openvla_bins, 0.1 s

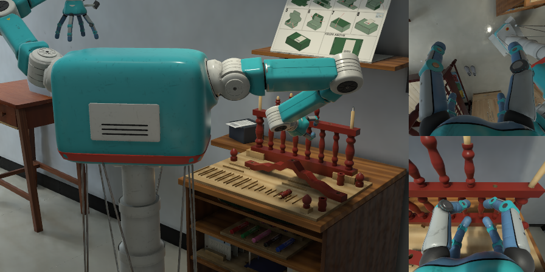R 368 -28 1929, 62 13 77, 37 82 -43, 36, tips 0 -24 123, 24 0 123, 0 25 123, -24 0 124. L -462 -362 1985, 1 96 30, 99 2 -11, 126, tips 0 73 123, 73 0 123, 0 -73 123, -73 0 123. Base. Camera 746, -1 -95 -30

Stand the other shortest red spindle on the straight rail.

126 135 125 118 126 136 72 128 128 128 128 128 128 128 128 128 128 128 128 128 128 128 128 128 128 255 128 128 128 128 128 128 128 128 128 128 128 128 128 128 128
